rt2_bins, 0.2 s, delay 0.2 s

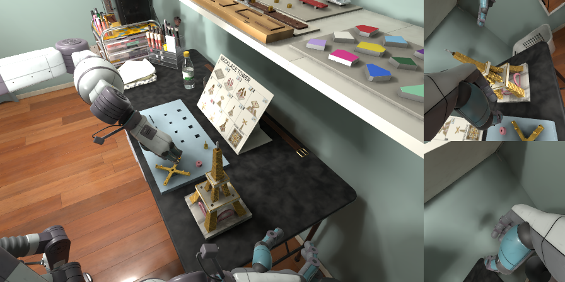R 648 -641 997, 90 31 -30, 32 -95 0, 45, tips 21 26 153, 30 91 154, 6 91 154. L 605 -190 921, 35 5 -94, -35 93 -8, 13, tips 22 -35 153, 23 -81 155, 9 -54 93. Base. Camera 372 -719 1540, 44 57 -70, 78 -63 -2

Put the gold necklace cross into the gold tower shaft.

0 128 128 128 128 128 128 159 128 128 128 128 128 128 128 128 128 147 152 101 119 149 146 227 128 128 128 128 128 128 128 128 128 128 128 128
